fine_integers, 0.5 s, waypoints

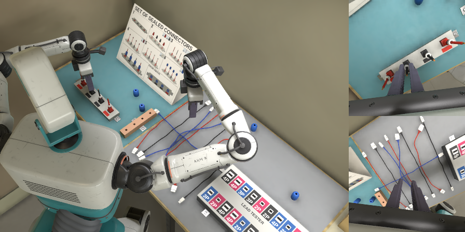R 384 -319 194, 0 0 -100, -94 -34 0, 24. L 497 154 65, 0 0 -100, -83 -56 0, 14. Base. Camera -412 -464 1278, 57 15 -81, 26 -97 0
38372,-31887,19405,25712,-18021,0,2398,49748,15404,6524,27758,-14705,75,1402,0,0,0

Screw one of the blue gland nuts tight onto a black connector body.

38389,-31883,19408,25710,-18020,-2,2398,49737,15416,6589,27885,-14460,56,4202,-1,-3,1
